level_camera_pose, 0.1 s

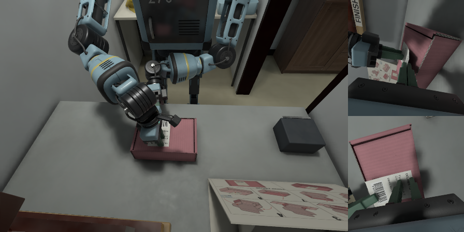R -69 523 288, 17 99 -2, -7 -1 -100, 20. L -80 518 379, 13 34 -93, 2 94 35, 0. Base. Camera 1390, -3 80 60, 100 4 0
R483631322517599498493499400020 L480629345513534407502594535000 B500500500

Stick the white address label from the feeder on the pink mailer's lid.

R483632322517599498493499400020
